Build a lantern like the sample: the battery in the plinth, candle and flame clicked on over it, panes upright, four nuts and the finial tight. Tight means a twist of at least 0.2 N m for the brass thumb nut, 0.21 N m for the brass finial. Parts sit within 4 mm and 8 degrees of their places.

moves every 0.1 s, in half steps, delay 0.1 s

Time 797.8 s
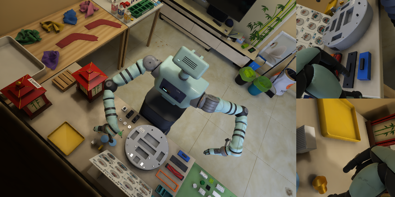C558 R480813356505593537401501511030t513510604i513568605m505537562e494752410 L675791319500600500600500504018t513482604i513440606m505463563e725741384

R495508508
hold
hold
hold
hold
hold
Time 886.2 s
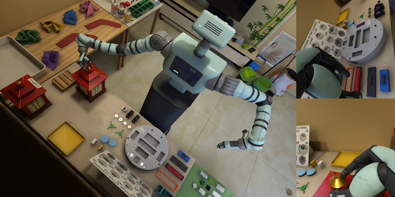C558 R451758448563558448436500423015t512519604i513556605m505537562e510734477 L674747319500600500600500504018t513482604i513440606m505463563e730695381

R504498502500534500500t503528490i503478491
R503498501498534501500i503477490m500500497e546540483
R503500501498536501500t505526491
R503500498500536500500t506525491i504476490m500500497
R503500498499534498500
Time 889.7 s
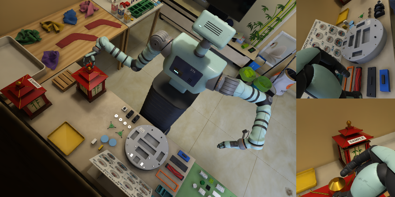C558 R451756450511558419401497485022t509514604i514562605m506536556e535752465 L675747319500600500600500504018t513482604i513440606m505463563e730695381

Ri499502500m500500505
Rt502501500m500500504
hold
R498502497502488496500
R495510492501462494500
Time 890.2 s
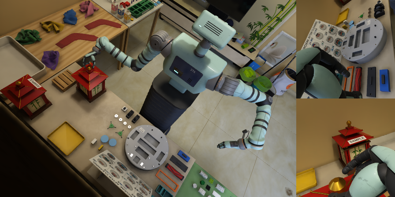C558 R451756449512558419401498484024t512513604i513564605m506536562e535752465 L675747319500600500600500504018t513482604i513440606m505463563e730695381

R492510491501440497500e430460554
R491506494502426499500e407440552
R490500495502422499500e398426541
R490498495500430500500e404420521
R495498496500450500500e427434504
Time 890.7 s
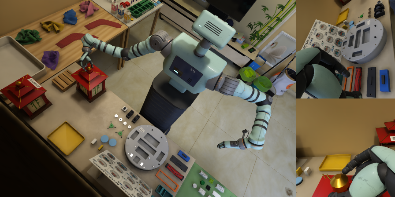C558 R451759448561558446434500425024t512514604i513564605m506536562e509734477 L674747320500600500600500504018t513482604i513440606m505463563e730695381

R499494498503478501500
hold
hold
R501498502500500500500
hold
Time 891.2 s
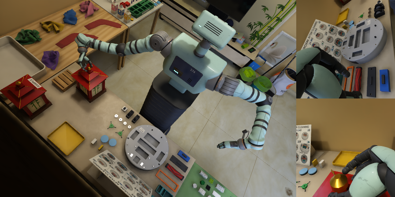C558 R451758448566558453442500418024t512514604i513564605m506536562e505730477 L675747319500600500600500504018t513482604i513440606m505463563e730695381

hold
Rt500504500i500496500
R501498497
R501498497i500495500
Rt500504500i500496500
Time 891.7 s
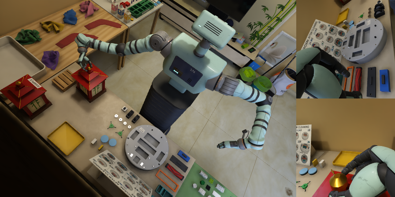C558 R451758448566558453442500418019t513517604i513560605m506536562e505730477 L674747319500600500600500504018t513482604i513440606m505463563e730695381

Ri500496500
R500498500500502500500i500496500
R501498502500516500500t500498500i500496500
R501498502500530500500t500499500i500499500
R504498502500534500500t501510499i501491498m500500499
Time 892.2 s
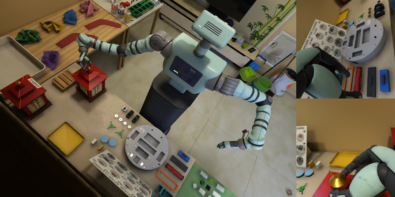C558 R451758448560559446433500426017t512517604i513556605m506536562e510735478 L674747319500600500600500504018t513482604i513440606m505463563e730695381

R507498503498536501500t502520496i503482494m500500497
R504498502497536499500t503525492i504477490e550540485
R504498502499534498500i503477490m500500497
R503496498500522500500t503524492i501474489m500500497
Rt503523492
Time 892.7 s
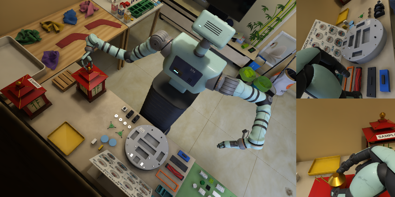C558 R451759449542558431414501448012t512521604i524554606m506536558e521743476 L674747320500600500600500504018t513482604i513440606m505463563e730695381

Rt504524492i494475488m500500497
hold
R499500498t507521494i500476490m500500498
Rt504509498i500491497m500500501
Rt501500500i502500500
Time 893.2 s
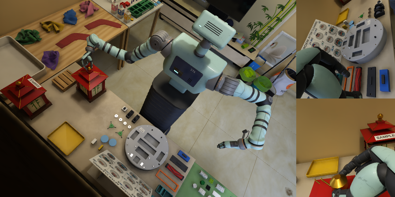C558 R451758449541558430414500449012t510521604i514555605m506537555e522744475 L675747319500600500600500504018t513482604i513440606m505463563e730695381

Rt500499500i503501500
Rt500499500i502501500
Rt500498500i501502500
Rt500496500i501504500
Rt501494500i498507500m500500503
Rt502496500i496506500m500500505
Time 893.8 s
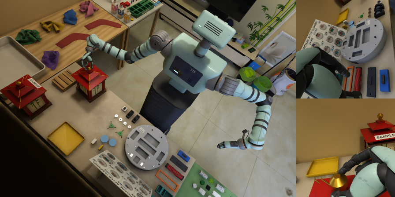C558 R451758448541558430414500449019t510517604i518560606m506537556e522744475 L675747319500600500600500504018t513482604i513440606m505463563e730695381

Rt502498500
Rm500500503
hold
Ri499500500
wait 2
R495492508t501496501i500505500
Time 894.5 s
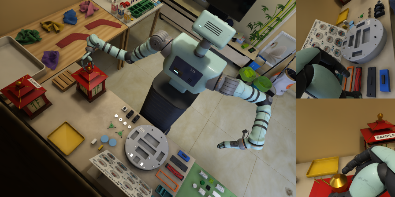C558 R451758448541558430414500449024t512514604i513565606m506536562e522744475 L675747319500600500600500504018t513482604i513440606m505463563e730695381

R489484516t501490501i500510500
R485478524t501486500i500515499
R483472530t500483499i500516499
R491462534504498502500t500484498i500515498
R507450536509496506500e497484533
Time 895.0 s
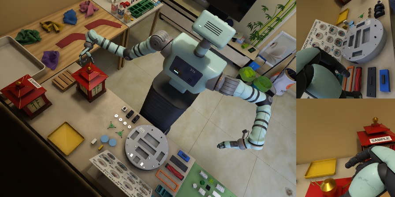C558 R448752456541559431414500449054t513494604i513585605m506536562e518740481 L675747319500600500600500504018t513482604i513440606m505463563e730695381

R530442533516494511500e518494539
R552436526522490517500t500499500e534500549
R566440517524488518500
R571446514524488518500
R570452512525488517500
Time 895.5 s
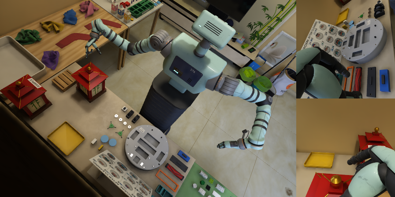C558 R462737464535578448419498442061t512489603i513589604m506536562e527739495 L675747320500600500600500504018t513482604i513440606m505463563e730695381

R570458512524488515500e541488550
R567464512522488517500
R564470511521488515500
R556476509519488511500
R542480506515490509500
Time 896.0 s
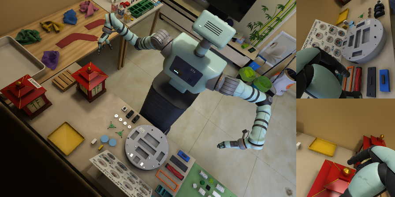C558 R480728468525592471425499434061t512490603i513589604m506536562e539735507 L675747320500600500600500504018t513482604i513440606m505463563e730695381

R524488504509496506500
hold
hold
hold
hold
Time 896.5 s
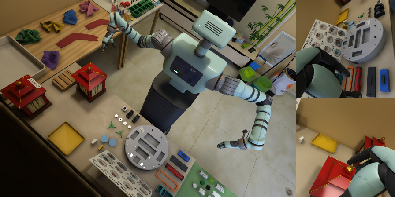C558 R483727469523594475426500432061t512490603i513589604m506536562e541734509 L675747319500600500600500504018t513482604i513440606m505463563e730695381

hold
hold
hold
hold
hold
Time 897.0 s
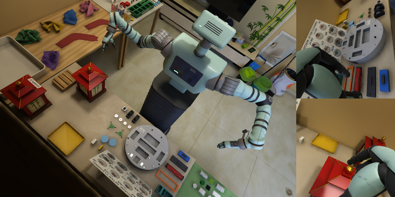C558 R483727469523594475426500432061t512490603i513589604m506536562e541734509 L675747320500600500600500504018t513482604i513440606m505463563e730695381

hold
hold
hold
hold
hold
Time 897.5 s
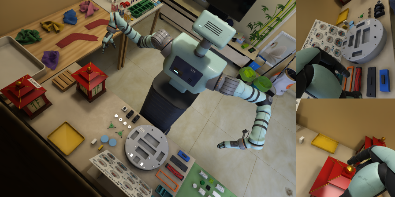C558 R483727469523594475426500432061t512490603i513589604m506536562e541734509 L675747320500600500600500504018t513482604i513440606m505463563e730695381

done
